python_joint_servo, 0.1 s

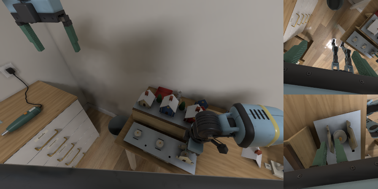R joints 94 50 -110 127 -113 72 14, 325 -203 869, 0 1 -100, -93 37 0, 20. L joints -17 145 41 88 135 -87 31, 471 287 1261, 0 0 -100, 0 -100 0, 110. Torso joints 491. Base. Camera 129 4 1415, 69 3 -72, 5 -100 0
right.servo_j([1.636, 0.867, -1.920, 2.217, -1.970, 1.256, 0.242])
right.gripper.move(0.020)
left.servo_j([-0.304, 2.535, 0.707, 1.530, 2.351, -1.515, 0.537])
left.gripper.move(0.110)
torso.move(0.491)
base.move(0.000, 0.000, 0.000)

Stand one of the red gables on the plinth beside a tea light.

right.servo_j([1.661, 0.879, -1.902, 2.239, -1.937, 1.279, 0.239])
